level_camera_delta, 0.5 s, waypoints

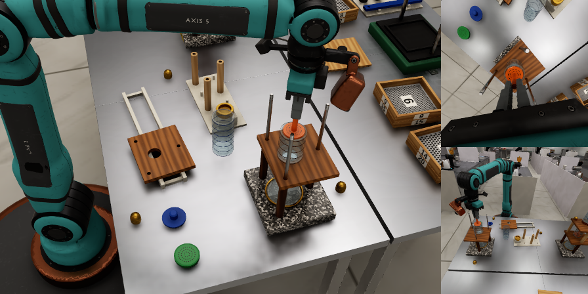R 157 698 723, 0 100 0, 25 0 97, 10. Base. Camera 1008, 0 75 67, 100 0 0

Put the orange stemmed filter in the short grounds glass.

R500518500500499500490
